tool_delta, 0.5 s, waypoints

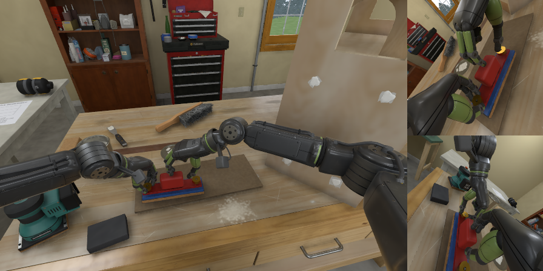R -70 449 419, -24 97 4, -96 -24 12, 40, tips 15 19 125, 24 74 125, 7 73 125, -10 40 66, -22 39 60. L -180 490 399, 0 100 -1, -41 -1 -91, 16, tips 22 -35 123, 24 -67 125, 4 -63 124, -10 -42 56, -22 -42 51. Base. Head -12 36. Camera 551, 0 59 81, 100 0 0

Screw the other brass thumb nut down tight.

R502495509503501500502t500500500i500500500m500503502r500500499l500500500 L502500500500500501507t500505500i500495500m500495500r500500500l500500500 B500500500
